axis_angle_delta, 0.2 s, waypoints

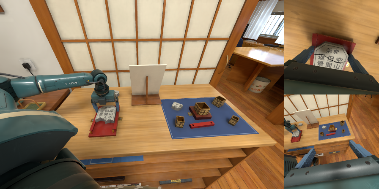R 287 -255 398, 64 44 -63, 61 -79 7, 110. L 367 449 33, 1 1 -100, 59 -80 0, 109. Base. Head 32 36. Camera 103 46 464, 68 43 -59, 53 -85 0

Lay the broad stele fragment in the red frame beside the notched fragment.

right position: 0.0 0.0 0.0
left position: 0.1 0.1 2.8; rotation: 0.00 0.00 -1.00 1.0; gripper: 6.9
base: 0.0 0.0 0.0
